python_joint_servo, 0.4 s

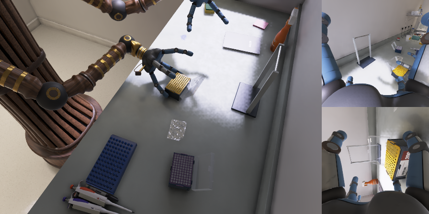R joints -6 53 -81 79 -28 -89 -46, 805 212 103, 98 -12 -19, -5 72 -69, 195, tips 0 -110 179, 108 0 180, 0 108 180, -110 0 179. L joints 43 44 -11 75 -88 80 -106, 858 466 306, 68 -73 -1, -51 -49 71, 195, tips 0 137 159, 137 0 162, 0 -137 162, -138 0 162. Torso joints 369. Camera 1002 -413 823, -22 50 -84, 91 42 1
right.servo_j([-0.107, 0.919, -1.408, 1.378, -0.483, -1.547, -0.794])
right.gripper.move(0.195)
right.move_thumb(0.000, -0.110, 0.179)
right.move_index(0.108, 0.000, 0.180)
right.move_middle(0.000, 0.108, 0.180)
right.move_ring(-0.110, 0.000, 0.179)
left.servo_j([0.746, 0.769, -0.185, 1.310, -1.532, 1.391, -1.854])
left.gripper.move(0.195)
left.move_thumb(0.000, 0.137, 0.159)
left.move_index(0.137, 0.000, 0.162)
left.move_middle(0.000, -0.137, 0.162)
left.move_ring(-0.138, 0.000, 0.162)
torso.move(0.369)

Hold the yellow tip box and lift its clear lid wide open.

right.servo_j([-0.106, 0.914, -1.410, 1.390, -0.487, -1.557, -0.797])
right.move_thumb(0.000, -0.109, 0.179)
right.move_index(0.110, 0.000, 0.179)
right.move_middle(0.000, 0.110, 0.179)
left.move_index(0.138, 0.000, 0.161)
left.move_middle(0.000, -0.138, 0.161)
